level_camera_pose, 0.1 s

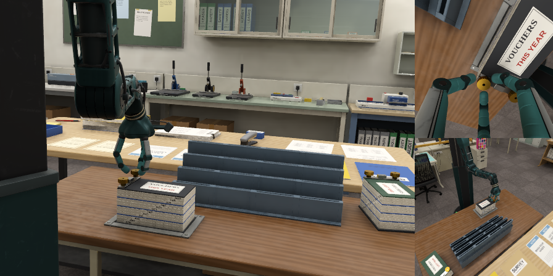R -189 326 1175, 0 100 -1, -29 -1 -96, 36, tips 0 -26 152, 22 13 152, -23 13 152. Base. Camera 461, 1 19 98, 100 -4 0
R453582544500600499471499404036t500500500i500500500m500500500 B500500500

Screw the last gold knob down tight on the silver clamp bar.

R453582544500600499470499404027t500505500i496498500m503498500
